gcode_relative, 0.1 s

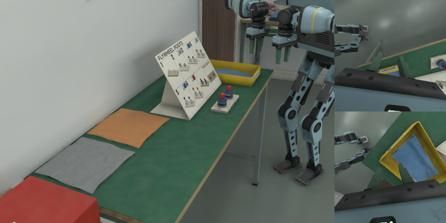R 441 -37 145, 0 -1 -100, 100 2 0, 44. L 445 149 144, 1 0 -100, 100 2 1, 43. Base. Camera 1693 1292 721, -42 -78 -46, -87 49 -4

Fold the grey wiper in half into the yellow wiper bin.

M100 (base) 5.4 9.5 -0.4
